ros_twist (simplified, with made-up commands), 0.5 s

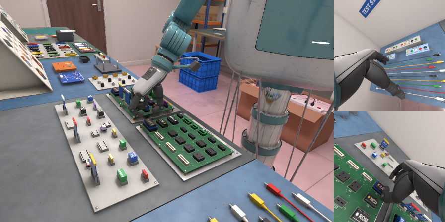R 324 -335 54, -1 4 -100, 86 -51 -2, 16, tips 17 24 107, 17 68 108, 7 43 72. L 491 113 307, 0 0 -100, -100 0 0, 96, tips 15 12 123, 21 -106 124, 4 -106 125. Base. Camera 801 -82 356, -82 -33 -47, -40 91 5

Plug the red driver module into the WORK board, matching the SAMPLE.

right_twist: {linear: {x: 0.036, y: -0.009, z: 0.005}, angular: {x: -0.01, y: -0.01, z: 0.19}}
right_gripper: {position: 0.016}
right_thumb: {thumb_x: 0.000, thumb_y: 0.002, thumb_z: -0.001}
right_index: {index_x: 0.000, index_y: 0.000, index_z: 0.000}
right_middle: {middle_x: 0.000, middle_y: 0.001, middle_z: 0.003}
left_twist: {linear: {x: 0.000, y: 0.000, z: 0.000}, angular: {x: 0.00, y: 0.00, z: 0.00}}
left_gripper: {position: 0.096}
left_thumb: {thumb_x: 0.000, thumb_y: 0.000, thumb_z: 0.000}
left_index: {index_x: 0.000, index_y: 0.000, index_z: 0.000}
left_middle: {middle_x: 0.000, middle_y: 0.000, middle_z: 0.000}
cmd_vel: {linear: {x: 0.000, y: 0.000}, angular: {z: 0.000}}
